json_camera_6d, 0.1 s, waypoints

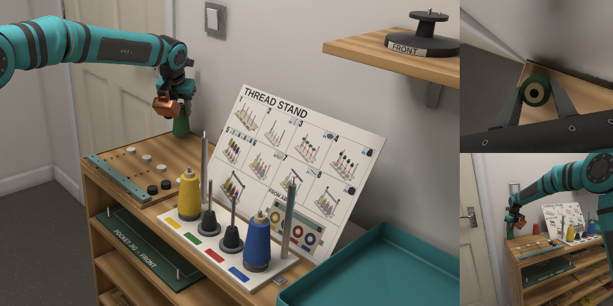R -157 -135 1453, 7 67 74, 96 16 -23, 43. Camera 648, 4 -89 -46
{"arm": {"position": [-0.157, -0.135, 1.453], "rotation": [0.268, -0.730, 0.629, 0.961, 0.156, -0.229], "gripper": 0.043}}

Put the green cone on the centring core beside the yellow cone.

{"arm": {"position": [-0.156, -0.140, 1.440], "rotation": [0.269, -0.728, 0.630, 0.961, 0.156, -0.230], "gripper": 0.038}}
